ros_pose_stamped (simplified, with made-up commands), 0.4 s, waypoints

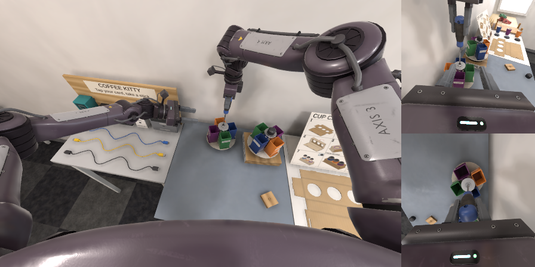R 644 -128 307, 0 1 -100, 97 -22 0, 33. L 587 25 286, 13 -93 -34, -99 -14 1, 52. Base. Camera 131 0 791, 58 -1 -82, -1 -100 0
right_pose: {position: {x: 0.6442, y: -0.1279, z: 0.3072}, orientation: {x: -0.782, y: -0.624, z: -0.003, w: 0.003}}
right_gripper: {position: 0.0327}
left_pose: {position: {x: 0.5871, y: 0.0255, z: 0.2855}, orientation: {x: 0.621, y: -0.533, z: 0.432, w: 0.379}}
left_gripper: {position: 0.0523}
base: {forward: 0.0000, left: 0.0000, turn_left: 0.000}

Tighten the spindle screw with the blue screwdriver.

right_pose: {position: {x: 0.6449, y: -0.1277, z: 0.3003}, orientation: {x: -0.864, y: -0.504, z: -0.001, w: 0.001}}
right_gripper: {position: 0.0000}
left_pose: {position: {x: 0.5866, y: 0.0257, z: 0.2858}, orientation: {x: 0.622, y: -0.533, z: 0.431, w: 0.378}}
base: {forward: -0.0001, left: -0.0001, turn_left: 0.000}
